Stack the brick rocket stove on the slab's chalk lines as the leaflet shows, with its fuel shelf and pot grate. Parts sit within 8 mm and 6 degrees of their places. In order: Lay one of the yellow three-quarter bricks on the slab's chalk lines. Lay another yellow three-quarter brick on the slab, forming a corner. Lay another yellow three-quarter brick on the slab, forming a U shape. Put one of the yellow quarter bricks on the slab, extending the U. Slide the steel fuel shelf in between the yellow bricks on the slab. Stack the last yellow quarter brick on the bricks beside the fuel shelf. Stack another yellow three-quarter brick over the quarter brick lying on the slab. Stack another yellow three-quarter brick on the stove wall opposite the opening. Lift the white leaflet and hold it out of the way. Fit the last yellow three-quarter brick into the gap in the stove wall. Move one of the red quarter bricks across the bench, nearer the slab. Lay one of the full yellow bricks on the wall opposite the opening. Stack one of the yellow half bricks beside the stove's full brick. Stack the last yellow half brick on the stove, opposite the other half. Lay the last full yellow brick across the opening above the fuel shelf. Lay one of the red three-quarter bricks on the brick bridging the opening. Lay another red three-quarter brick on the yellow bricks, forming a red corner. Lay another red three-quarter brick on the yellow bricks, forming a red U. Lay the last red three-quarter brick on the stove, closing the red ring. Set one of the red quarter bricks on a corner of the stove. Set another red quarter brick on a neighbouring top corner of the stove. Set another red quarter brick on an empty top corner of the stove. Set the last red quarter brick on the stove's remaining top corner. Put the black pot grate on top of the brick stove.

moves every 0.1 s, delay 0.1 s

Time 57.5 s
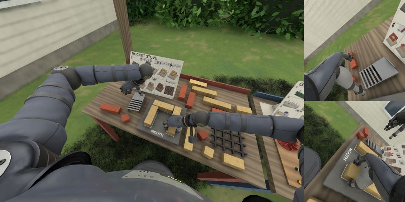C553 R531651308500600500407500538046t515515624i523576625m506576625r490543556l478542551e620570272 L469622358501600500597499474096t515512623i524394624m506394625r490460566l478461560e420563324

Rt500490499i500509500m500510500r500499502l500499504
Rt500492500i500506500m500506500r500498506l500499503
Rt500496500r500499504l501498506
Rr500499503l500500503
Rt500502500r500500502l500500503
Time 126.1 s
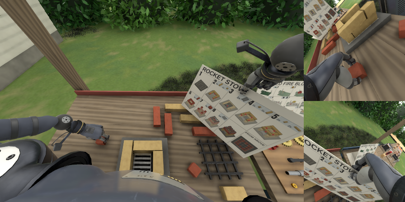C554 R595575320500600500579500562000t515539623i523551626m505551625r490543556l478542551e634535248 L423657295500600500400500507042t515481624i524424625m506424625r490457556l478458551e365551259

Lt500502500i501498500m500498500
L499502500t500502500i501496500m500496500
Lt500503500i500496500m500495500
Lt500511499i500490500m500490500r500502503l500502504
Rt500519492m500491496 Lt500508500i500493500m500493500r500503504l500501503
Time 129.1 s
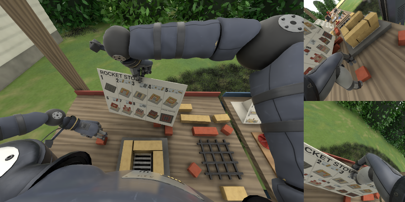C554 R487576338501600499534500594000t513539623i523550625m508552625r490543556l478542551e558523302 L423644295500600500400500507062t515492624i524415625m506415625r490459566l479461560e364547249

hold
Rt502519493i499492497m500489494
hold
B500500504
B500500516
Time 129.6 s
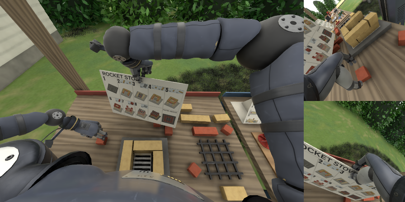C554 R487576338500600499534500594000t514539624i524551626m506552625r490543556l478542551e558523302 L423644295500600500400500507062t515492624i524415625m506415625r490460566l479461560e364547250

B500500533
R498499499 B500500549
L498500498 B500500559
R497499499 B500500565
B500500565
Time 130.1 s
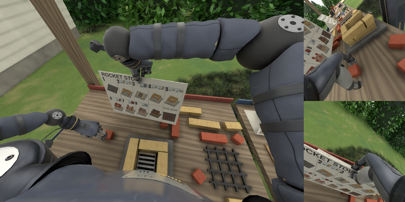C554 R487576338500600499534500594000t514538624i524550626m507552625r490543556l478542551e558523301 L423644295499600500400499507062t515492624i524415625m506415625r490459566l479461560e364547249

Rt502519492 B500500561
L501499500 B500500552
B500500539
B500500522
R503499500
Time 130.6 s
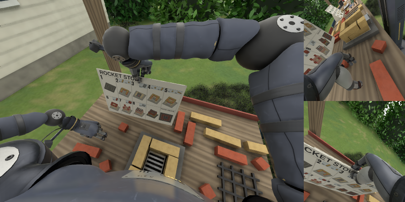C553 R487576338500600499534500594000t514539624i524550625m507552625r490543556l478542551e558523302 L423644295500600500400500507062t515492624i524415625m506415625r490459566l479461560e364547249

L502500501
hold
Rt503519492i497492496
hold
hold
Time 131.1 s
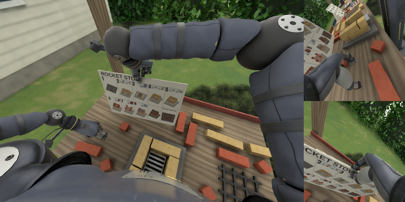C554 R487576338500600499534500594000t514539624i524550625m507552625r490543556l478542551e558523302 L423644295499600500400499507062t515492624i524415625m506415625r490459566l479461560e364547249

hold
L501499500
hold
hold
hold
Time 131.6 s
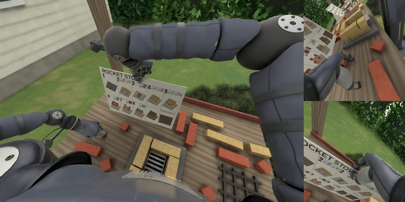C554 R487576338500600499534500594000t515539624i523551625m507552625r490543556l478542551e558523302 L423644295500600500400500507062t515492624i524415625m506415625r490459566l479461560e364547250

hold
hold
hold
hold
hold
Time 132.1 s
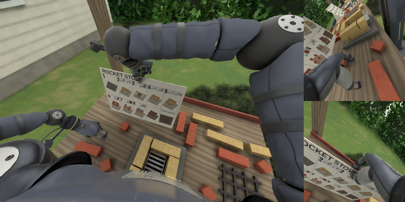C554 R487576338500600499534500594000t515539624i523551625m507552625r490543556l478542551e558523302 L423644295500600500400500507062t515492624i524415625m506415625r490459566l479461560e364547249

R499501502500501500500
R498504504500502500500
R498510504
R498517503500501500500
R499523502
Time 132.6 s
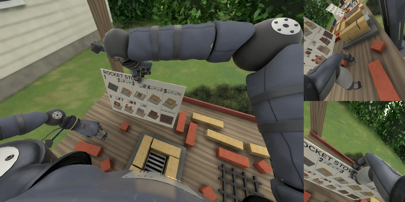C554 R486579340500600499536501593000t515539624i523551625m507552625r490543556l478542551e557524302 L423644295500600500400500507062t515492624i524415625m506415625r490459566l479461560e364547250

R501525500e501526507
R501523499
R501520500t504519492m498489493
R500514500
R500509499e500512502
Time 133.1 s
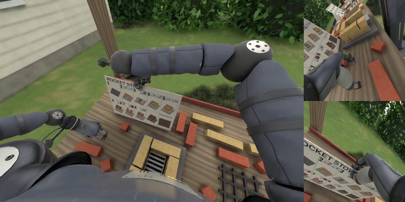C554 R486592340500600499537501593000t515539624i523551625m506552625r490543556l478542551e556535305 L423644295500600500400500507062t515492624i524415625m506415625r490459566l479461560e364547250

R501504502e502514502
R503502507e504510501
R507503514t503519492m501490495
R509506520
R510509525e504518502
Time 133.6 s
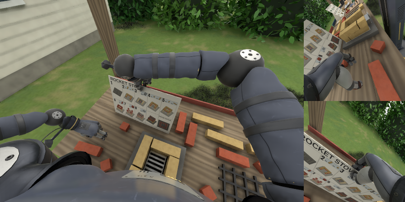C554 R487595344500600499536501593000t515539624i523552625m505551624r490543556l478542551e558540306 L423644295500600500400500507062t515492624i524415625m506415625r490459566l479461560e364547249

R511512528e504522502
R510513526e502514501
R508512521e502508500
R505509513e501505500
R503506507t502513495i498491497m499491495e500501500
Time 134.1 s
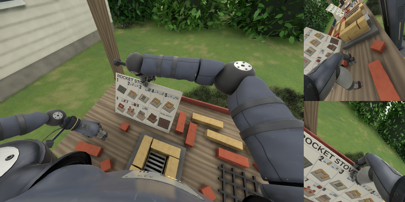C554 R493601358500600499537501593000t516539623i524553626m507552625r490543556l478542551e559548306 L423644295499600500400499507062t515492624i524415625m506415625r490459566l479461560e364547250

R501503503t500505499i499496499m499497499
Rt500499500i499500500m500501500
Rt500498500i499501499m500502500
Rt500497499i500502499m500503499
Rt500496500i500503499m500504499
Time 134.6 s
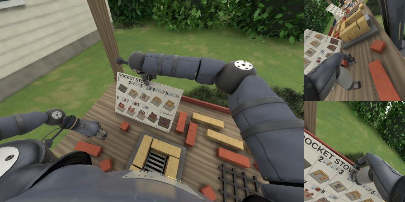C554 R494602360500600499537501593003t515537624i523556627m507554626r490543556l478542551e560547306 L423643295500600500400500507062t515492624i524415625m506415625r490459566l479461560e364547249

R500500499t500487500i501515499m500515499r500500503l500499504
Rt500481501i500521499m499524499r500499504l500499503
Rt500485501i500516500m499518500r500498507l501498506
Rm499508500r500499504l500499503
Rr500501504l500500503
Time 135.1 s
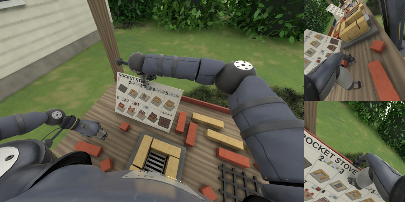C553 R494602360500600499537500593040t515520624i524575625m506576624r490541560l478540554e560548306 L423643295500600500400500507062t515492624i524415625m506415625r490459566l479461560e364547249

Rm500499501r500500502l500500502
R500499500i500499500r500500502
R500494500
R500487500r500499501l500500501
R500478500r500499501
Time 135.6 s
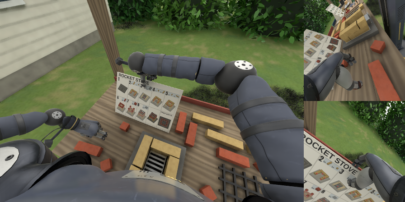C554 R494601360500600499537500593043t515518624i524576625m506576626r490541565l478540558e560547306 L423643295500600500400500507062t515492624i524415625m506415625r490459566l479461560e364547249

R501474500
R500482500r500500501
R500494500l501499501
hold
hold
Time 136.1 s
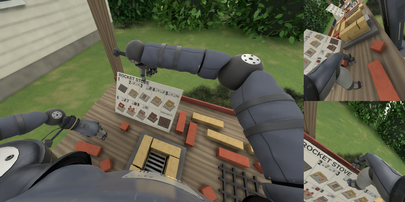C553 R494592360500600499537500593043t515518624i524575625m506576626r490540566l478539559e560543306 L423643295500600500400500507062t515492624i524415625m506415625r490459566l479461560e364547249

R503495499t500492500i500508500m500508500 Lt500502500i500498500m500498500
R507490497t500489500i500512500m500511500
R517486494
R529485491t500494500
R543485487m500502500e544490492
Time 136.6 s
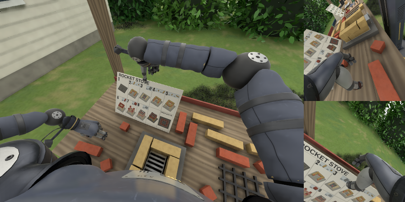C554 R497588359500600500536500593062t515509624i524586626m506585626r490540566l479539560e564541305 L424643295500600500400500507065t515493624i524413625m506413625r490459566l479461560e364547249

R554486483e554490487
R561490480e560495481
R563495479e559499476
R562500480e558503471
R560505481e553507468
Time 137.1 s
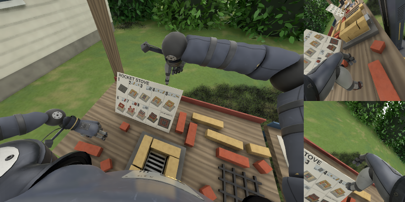C553 R523582350500600500537500593066t515506624i524587625m506587626r490540566l479539560e593538297 L423644295500600500400500507065t515493624i524413625m506413625r490459566l479461560e364547250

R555517483e548510466
R551528484
R547539485
R543546487
R540551487
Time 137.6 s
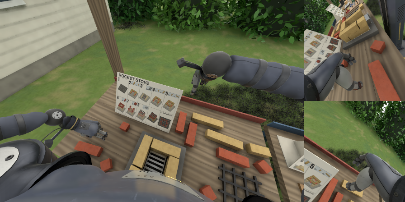C553 R554591341500600500537500593066t515506624i524587625m506587626r490540566l479539560e619546278 L423644295500600500400500507065t515493624i524413625m506413625r490459566l479461560e364547250

R539552487e523520466
R539552487e519519466
R539552487e516518467
R539553488e513517469
R538551488e510516472
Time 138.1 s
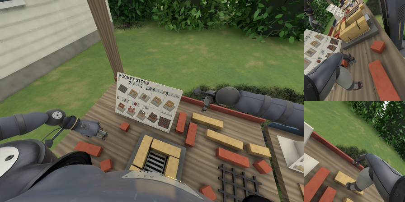C553 R578623333500600499536501593066t515506624i524587625m506587626r490540566l479539560e631558259 L423644295500600500400500507065t515493624i524413625m506413625r490459566l479461560e364547250

R533544489e506512479
R526537491e504508485
R518526494
R511515497
R505507499
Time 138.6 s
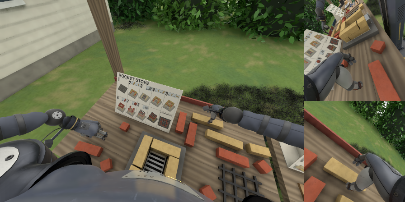C553 R594645327500600499536501593066t515506624i524587625m506587626r490540566l479539560e634564248 L423644295500600500400500507065t515493624i524413625m506413625r490459566l479461560e364547250

hold
R500499500
R500499500
hold
hold
R500506500
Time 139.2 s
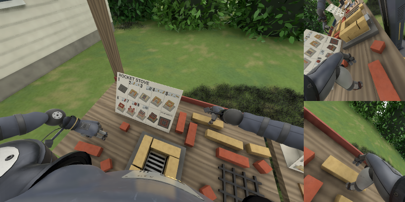C553 R596647327500600499537501593066t515506624i524587625m506587626r490540566l479539560e634564248 L423644295500600500400500507065t515493624i524413625m506413625r490459566l479461560e364547250

R500512500
R500517500
R500520500t500504500i500496500m500496500
R499518500t500512500i500488500m500488500
R500514500t500512500m500488500
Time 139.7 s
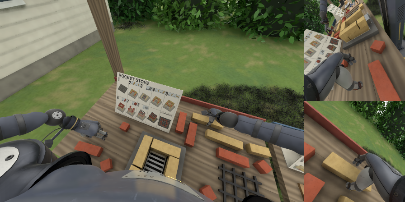C554 R596655327500600499536501593063t515508624i524585625m506585626r490540566l479539560e633568249 L423644295500600500400500507065t515493624i524413625m506413625r490459566l479461560e364547250

R500508500t500511500i500488500m500488500
R500504500t500510500i500495500m500494500
R500502499t500507499m500496498r500500499l500500499
Rt502524494i499489497m500489495r500500497l500500498
Rt504539486i498480494m499481492l501500497
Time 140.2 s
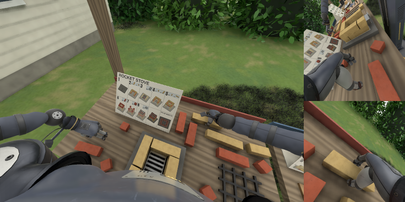C553 R596658327500600500537500593044t515517625i524576626m506576626r490540566l479539559e632570250 L423644295500600500400500507065t515493624i524413625m506413625r490459566l479461560e364547250

Rt504542484i498478494m499478492r500500497
Rt504543483i497476493m499477492r500500497l501501497
Rt504543484i497476494r500500497
R500500500r500500497l500500498
R500495500r500500497l500500498
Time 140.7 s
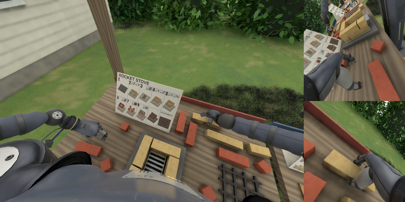C553 R596658327500600499536500593041t515519624i523575625m506575625r490540561l479540555e632570250 L423644295500600500400500507065t515493624i524413625m506413625r490459566l479461560e364547250

R500489499
R500478501r500501497l500501498e504488497
R500469501t504542485i499477494m500478493l500501498e505484496
R499464500t504540485i499478494m500479493e504485495
R499466500t504539486i498479494r499501499l500501499e504487493
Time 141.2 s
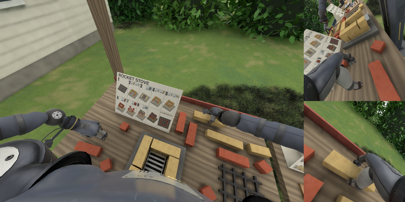C554 R596649327500600499537501593042t515518624i524575625m506575625r491541557l479540552e633566248 L423644295499600500400499507065t515493624i524413625m506413625r490459566l479461560e364547249

R500475500t504538487i497480495m499480493l500501499e502491496
R500485500t504536488m499481493r499501499e501495498
R500492500i498481495r500501499l500501499e500497500
Rt503535489m499481494
Rr500501499
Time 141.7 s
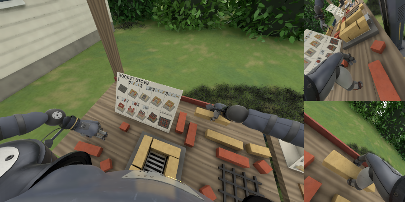C554 R596640327500600499537501593042t516518624i523575625m506575625r490542556l478542551e635561246 L423644295499600500400499507065t515493624i524413625m506413625r490459566l479461560e364547249

hold
B499500500
B493500500
B482500500
B468500500
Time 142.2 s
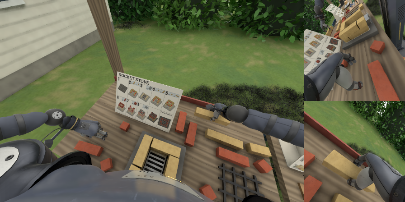C554 R596641326500600499537501593042t515518624i523575625m506574626r490543556l478542551e635561246 L423644294499600500400499507065t515493624i524413625m506413625r490459566l479461560e364547249

B457500499
B448500499
B442500499
B439500500
B440500500
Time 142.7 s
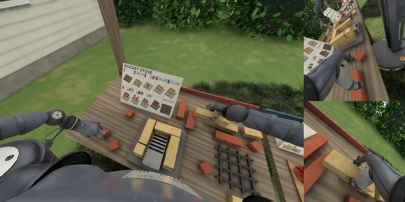C554 R596640327500600499537501593042t515518624i523575625m506574626r490543556l478542551e635561246 L423644295499600500400499507065t515493624i524413625m506413625r490459566l479461560e364547249

B443500500
B449500499
B458500499
B469500500
B481500500
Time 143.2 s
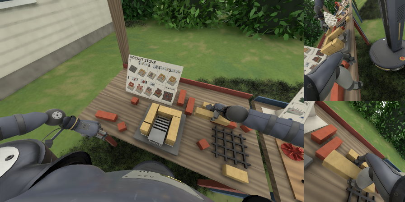C553 R596640327500600500537500593042t515518624i523575625m506574626r490543555l478542551e635561249 L423644295500600501400500507065t515493624i524413625m506413625r490459566l479461560e364547252

hold
hold
B500500500
hold
hold
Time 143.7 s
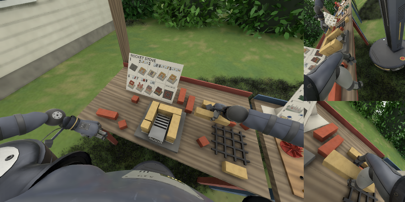C554 R596641326500600499537501593042t515518624i523575625m506574626r490543555l478542551e635561245 L423644294499600500400499507065t515493624i524413625m506413625r490459566l479461560e363547248

hold
hold
hold
R496493501t501535489m500482494
R490486500
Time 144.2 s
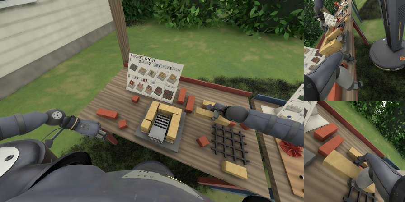C554 R596640327500600499537501593042t515518624i523575625m506574626r490543555l478542551e635561246 L423644295499600500400499507065t515493624i524413625m506413625r490459566l479461560e364547249

R480477502
R472471504
R463466508
R455464509t504535489i499482496e486492535
R448469510e480494543
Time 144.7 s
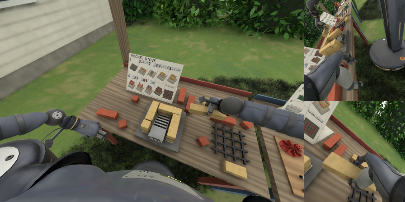C554 R581627330500600499537500593042t513518624i523574625m506575626r490543555l478542551e633560253 L423644295499600500400499507065t515493624i524413625m506413625r490459566l479461560e364547249

R443478510e473498548
R440488510e466503550
R438496512t504534490i498483496m499482494e459507550
R438503511e453510547
R441507511e451510541
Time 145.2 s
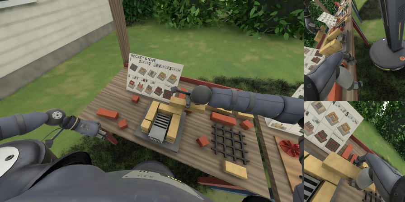C554 R549620336500600499537501593042t514518624i524574625m507575626r490543555l478542551e617560279 L423644295499600500400499507065t515493624i524413625m506413625r490459566l479461560e364547249

R449508509e456511531
R459508506e463509522
R472505504e474505514
R484503503e484503508
R493500501e494502503
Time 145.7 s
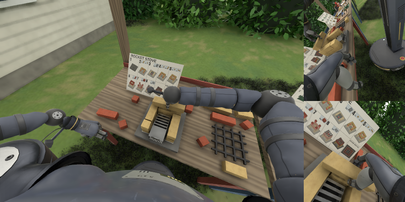C554 R526626340501600499537501593042t515518624i524574625m506574626r490543555l478542551e595565295 L423644295500600500400500507065t515493624i524413625m506413625r490459566l479461560e364547249

Re498500501
hold
hold
Rt504535489
R500498500
R500499500500501500500
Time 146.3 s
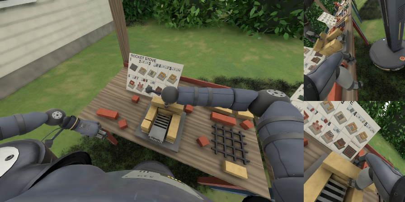C554 R525626341500600499537501593042t515518624i524574625m506575626r490543555l478542551e593566296 L423644295500600500400500507065t515493624i524413625m506413625r490459566l479461560e364547249

R501501500
R500503499t504536489i498482496
R500504499
R500504499
R500504500
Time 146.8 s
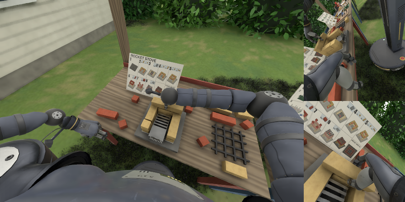C554 R525628341500600499537501593042t515518624i524575625m506575626r490543555l478542551e593567295 L423644295500600500400500507065t515493624i524413625m506413625r490459566l479461560e364547249

R500504499t502519496i499491498m500490497
R500502499t499500500i500500501m500499500
Rt500499500i500502500m500502500
Rt500498500i500503500m500503500
Rt500498500i500504500m500504500
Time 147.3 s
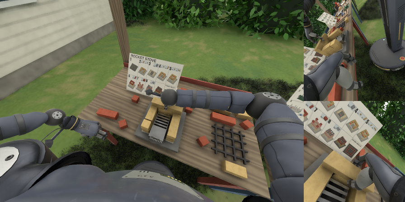C553 R525630341500600500537500593046t515515625i524576626m506576626r490543555l478542551e593568296 L423644295500600500400500507065t515493624i524413625m506413625r490459566l479461560e364547250

Rt500493500i500508500m500507500r500499502l500499501
Rt500491499i500508500m500508500r500498506l501497503
Rt500495500r500499505l500499504
Rt500499500i500502500r500499503l500499503
Rr500499505l500499506
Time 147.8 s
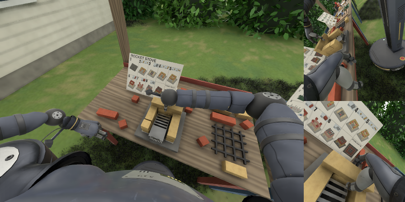C553 R525630341500600499537501593063t515507624i524585626m506585626r490541560l478540554e593568295 L423644295500600500400500507065t515493624i524413625m506413625r490459566l479461560e364547250

R500500500t500502500r500499505
Rt500501500
hold
Rr500500501
hold
R500496500
R500490500
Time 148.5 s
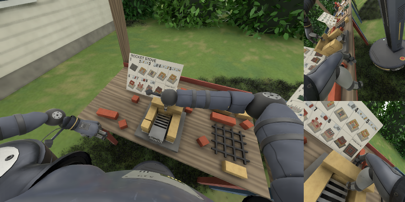C553 R525630341500600499537501593062t515508624i524585626m506585626r490540566l478539559e593569295 L423644295500600500400500507065t515493624i524413625m506413625r490459566l479461560e364547250

R505482500e505488500
R513476500e513483497
R525474500t500491500i500509500m500509500e522482491
R538475500500499500500t500487500i500513500m500513500e534482482
R551481501e543486472
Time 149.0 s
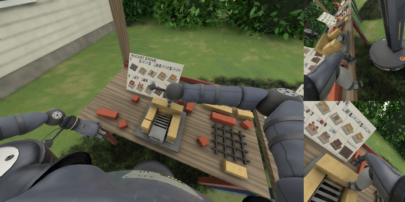C554 R531620341501600499537500593064t515507625i524586626m507587626r490540566l478539559e599562294 L424644295500600500400500507065t515493624i524413625m506413625r490459566l479461560e364547249

R561491501500499500500m500506499e546489464
R566499501500499500500
R567504501500499500500
R565509501500498500500
R565512501e528497457
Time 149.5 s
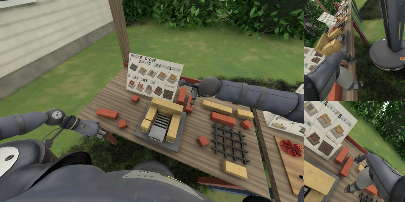C553 R560615342500600500536500593088t515495624i524598626m507598625r490540566l478539559e622557273 L423643295500600500400500507065t515493624i524413625m506413625r490459566l479461560e364547249

R566515501500499500500
R565516501500499500500
R565517501500499500500
R565518502500499500500l501500500
R565519501500499500500e507499479
